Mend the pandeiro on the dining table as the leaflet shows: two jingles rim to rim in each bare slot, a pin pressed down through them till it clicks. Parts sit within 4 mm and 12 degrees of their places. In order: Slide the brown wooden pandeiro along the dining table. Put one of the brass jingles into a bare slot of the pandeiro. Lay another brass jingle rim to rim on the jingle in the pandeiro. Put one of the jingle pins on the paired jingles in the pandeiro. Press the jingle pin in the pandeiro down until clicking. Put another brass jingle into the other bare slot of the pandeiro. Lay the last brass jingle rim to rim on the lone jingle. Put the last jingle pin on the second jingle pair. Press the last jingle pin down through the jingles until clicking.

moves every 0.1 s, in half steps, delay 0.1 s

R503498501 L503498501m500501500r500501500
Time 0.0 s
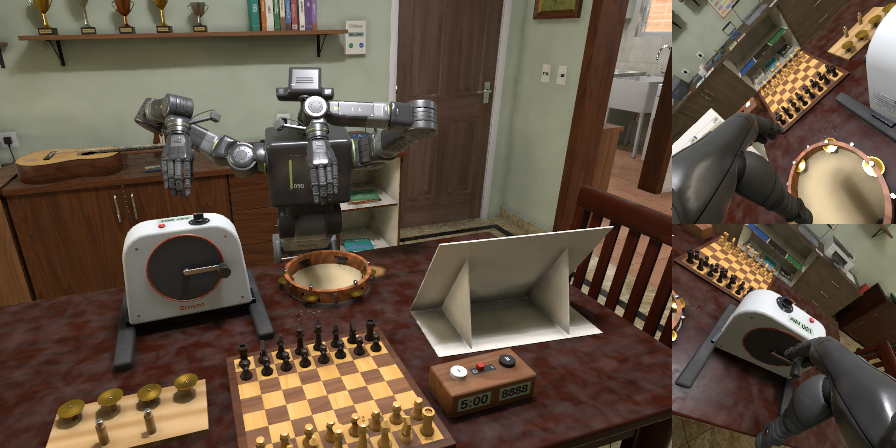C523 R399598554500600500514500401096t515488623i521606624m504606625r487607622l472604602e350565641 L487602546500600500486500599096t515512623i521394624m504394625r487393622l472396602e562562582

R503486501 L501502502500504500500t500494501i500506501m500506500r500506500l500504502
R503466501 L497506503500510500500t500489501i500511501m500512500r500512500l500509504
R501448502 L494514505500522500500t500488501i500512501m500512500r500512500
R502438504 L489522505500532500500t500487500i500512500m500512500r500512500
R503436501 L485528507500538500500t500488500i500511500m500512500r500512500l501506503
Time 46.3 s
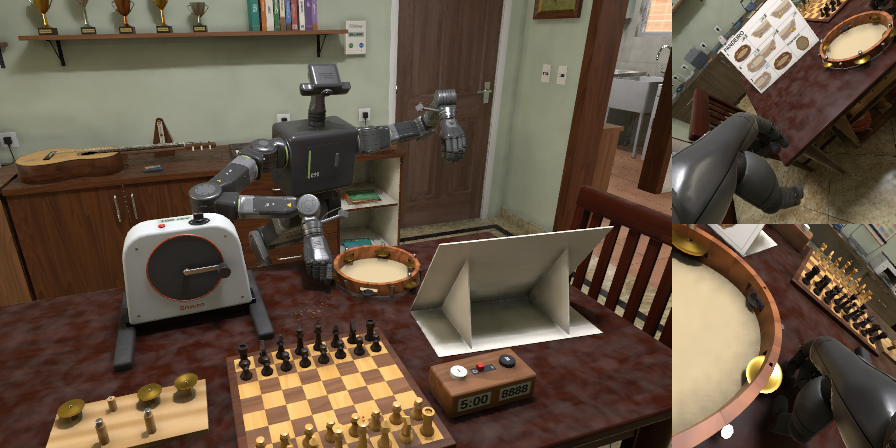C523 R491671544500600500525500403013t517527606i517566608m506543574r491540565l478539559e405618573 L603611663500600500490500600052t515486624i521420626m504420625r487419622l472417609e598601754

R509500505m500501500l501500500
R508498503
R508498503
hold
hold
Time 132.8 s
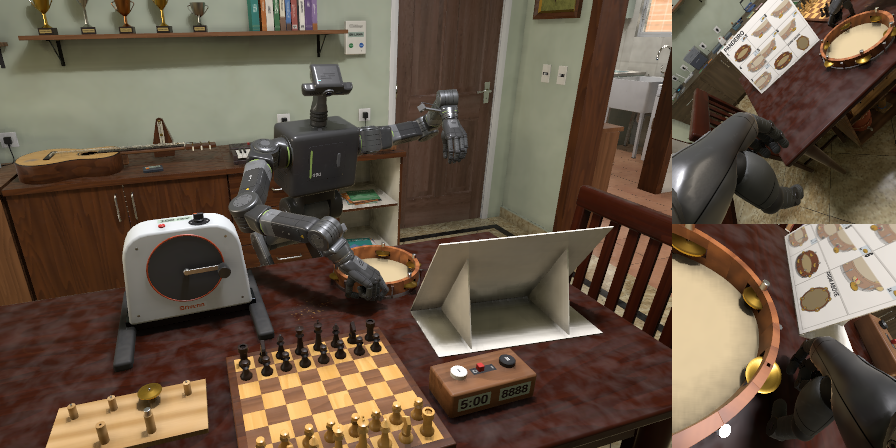C523 R519670515500600500596501473022t516521606i517573607m506544573r490540565l478539559e436625568 L605611662500600500491500600052t515486624i521420626m504420625r487419622l472417609e600601753

Rt501503500i501496500
Rt500501500i500499500
Rt500502499i500497499m500500498r500500498l500500499
Ri500499500m500500501r499500500l499500500
Ri500499500m500500501l499500500
R500498504t501501500m500500501r500500501l500500501
R499498507i500498500l501500500
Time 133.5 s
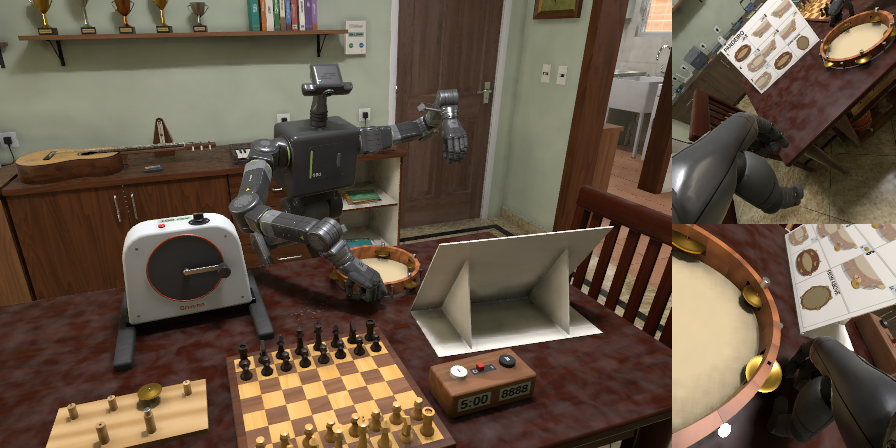C523 R519671515500600500596500473015t517525606i517567608m506543574r490540566l478539559e436625568 L605611662500600500491500600052t515486624i521420626m504420625r487419622l472417609e600601753

R500498509t500503500i500497499m500500497r500500497l501500498
R500498511t500501500i500501500m499500500r500501500l501500500
R500498511499500498500m500500501r500500501
R500498511l500500501
R502498510
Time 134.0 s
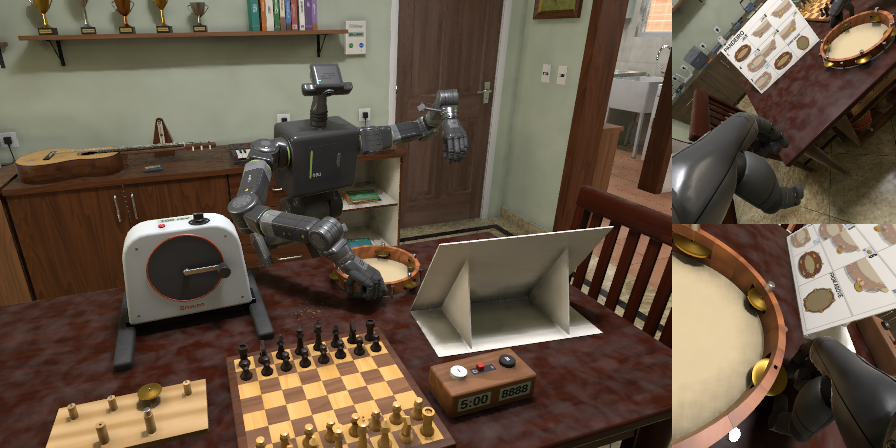C523 R519671517500600500596500473013t517527606i517566607m506543574r490540566l479539559e434625569 L605611662500600500491500600052t515486624i521420626m504420625r487419622l472417609e600601753

R500498511
R500498509
hold
hold
hold
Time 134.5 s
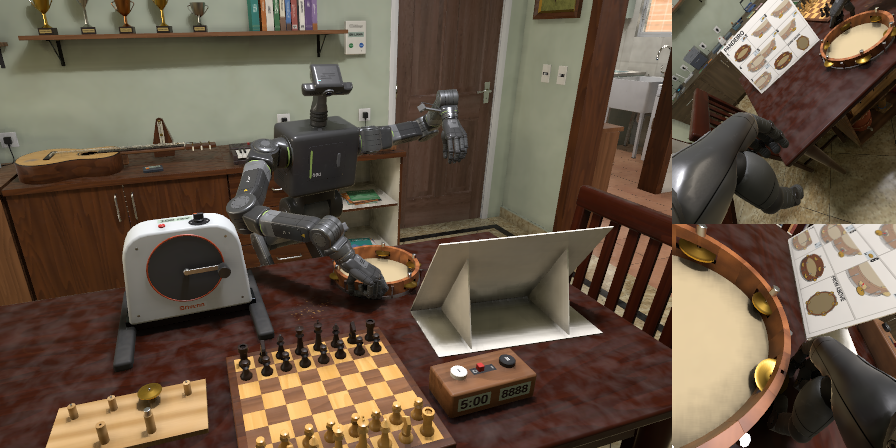C523 R520671519500600500596500473013t517527606i517567608m506543574r490540566l479539560e433626569 L605611662500600500491500600052t515486624i521420626m504420625r487419622l472417609e600601753

R494488492
R491472484
R487444486
R482420493t500497500i500503500
R472404495t499491501i499508500
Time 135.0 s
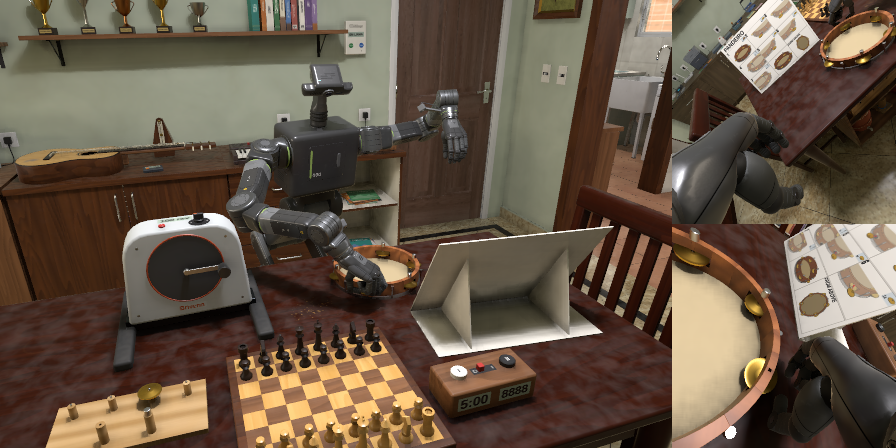C523 R519665517500600500596500473013t517527606i517567608m506543574r490540566l479539560e433623568 L605611662500600500491500600052t515486624i521420626m504420625r487419622l472417609e600601753

R463398495500502500500t498489503i498512503
R446402491500514500500t498490503e459452496
R430404490500524500500
R418410488500530500500
R415414485502530499500
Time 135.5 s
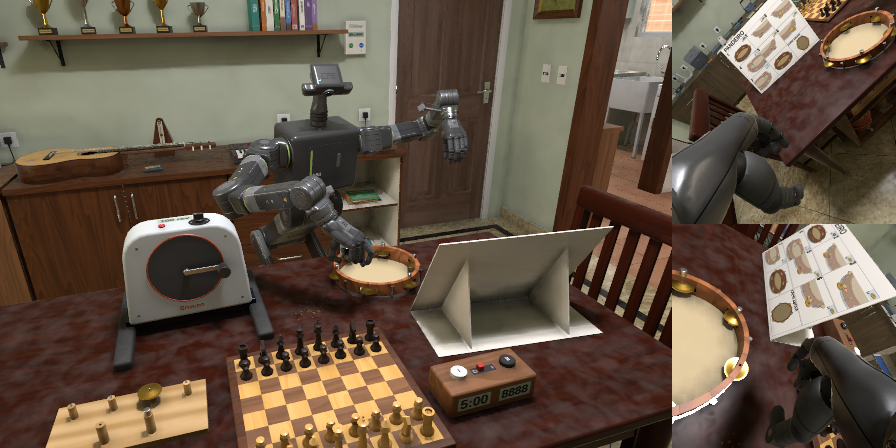C523 R505638514500600499593499462033t515514609i515580611m506543574r490540566l479539560e421610567 L605611662500600500491500600052t515486624i521420626m504420625r487419622l472417609e600601753

R412414484502530499500
R413418486500528500500
R413418486500528500500
R412416484501528502500
R412414484501530502500
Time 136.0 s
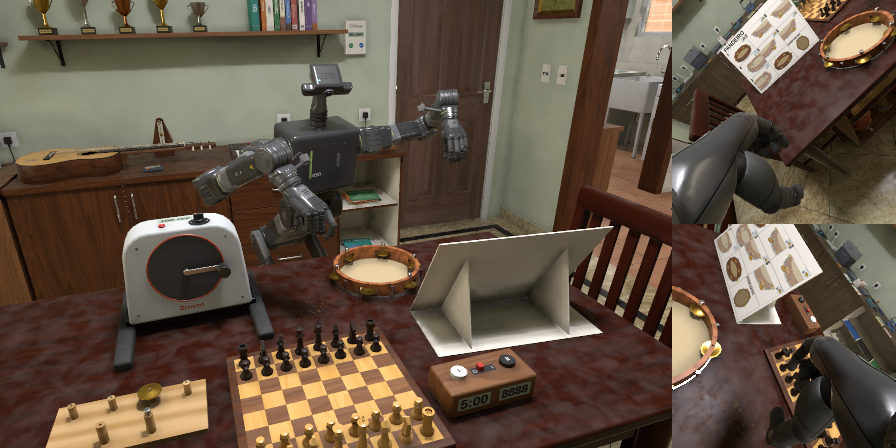C523 R484618511501600499580499441033t515514609i515580611m506543574r490540566l479539560e411603570 L605611662500600500491500600052t515486624i521420626m504420625r487419622l472417609e600601753

R415414485500530500500e476458511
R413416486500530500500e477458512
R416418487500528500500
R423426488500526500500
R436438489501522502500
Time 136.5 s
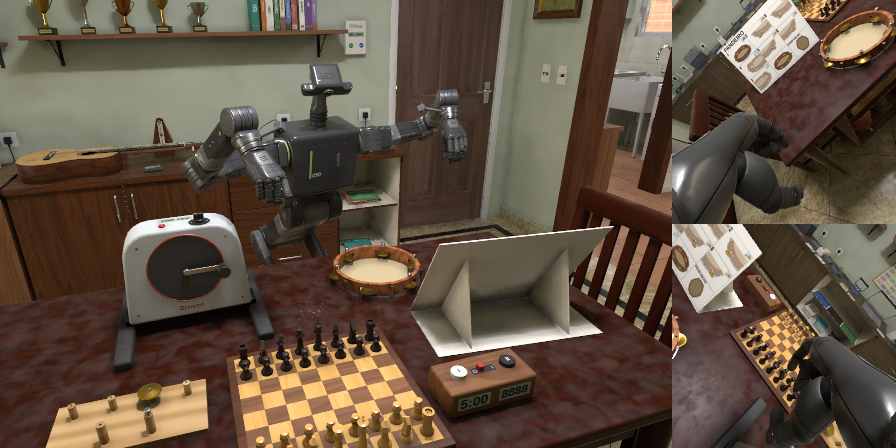C523 R461596507501600500561499421033t515514609i515580611m506543574r490540566l479539560e405593573 L605611662500600500491500600052t515486624i521420626m504420625r487419622l472417609e600601753

R453454493501516502500
R470468496498510501500
R484484498
hold
hold
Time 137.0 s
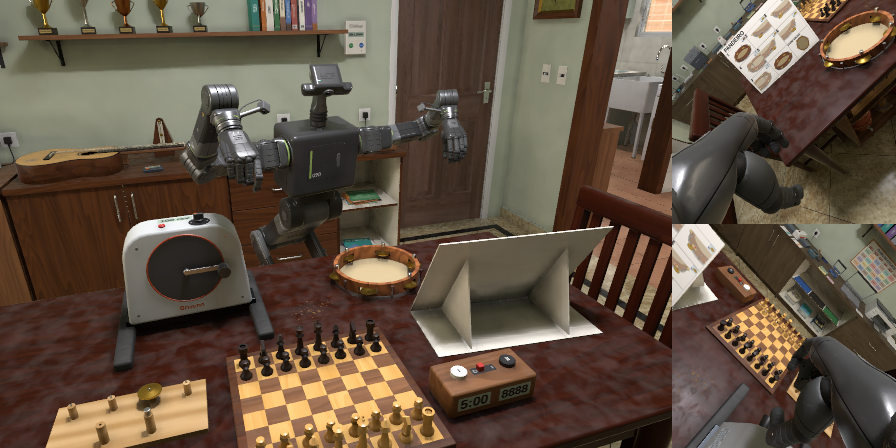C523 R450585505501600499551499414033t515514609i515580611m506543574r490540566l479539560e404588574 L605611662500600500491500600052t515486624i521420626m504420625r487419622l472417609e600601753

hold
hold
hold
R501498502
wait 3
R499498503 B500499501
B499494503
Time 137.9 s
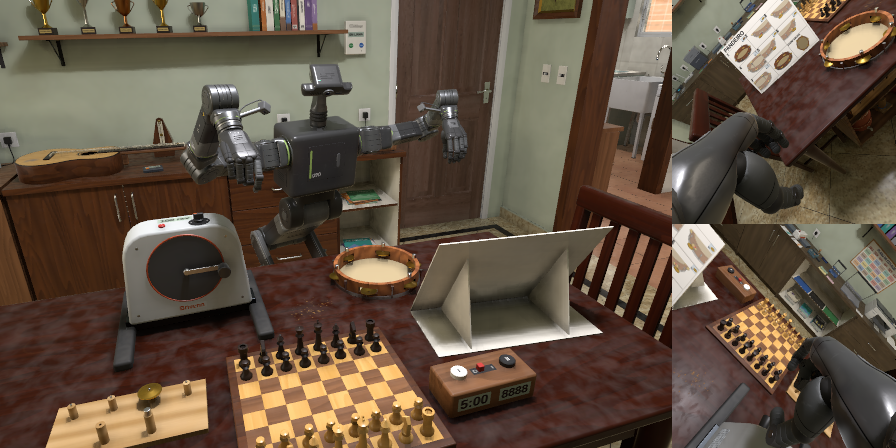C523 R451586505500600499551499414033t515514609i515580611m506543574r490540566l479539560e404588574 L605611662500600500491500600052t515486624i521420626m504420625r487419622l472417609e600601753

B497488505
B495481508
R491500500502500499500 B494475511
B493468514
B491463517
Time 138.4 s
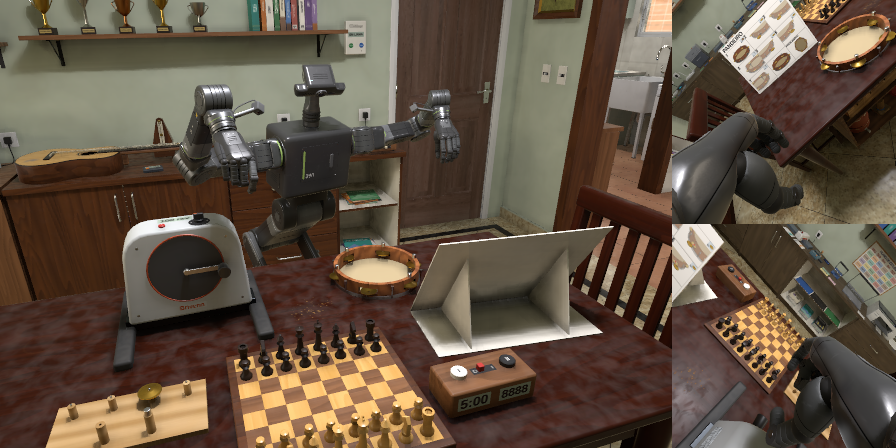C523 R447585501500600500553500415033t515514609i515580611m506543574r490540566l479539560e400588570 L597611663500600500488500599052t515486624i521420626m504420625r487419622l472417609e591601754

B490457520
B489452522
B488447524
B488443525
B487440527
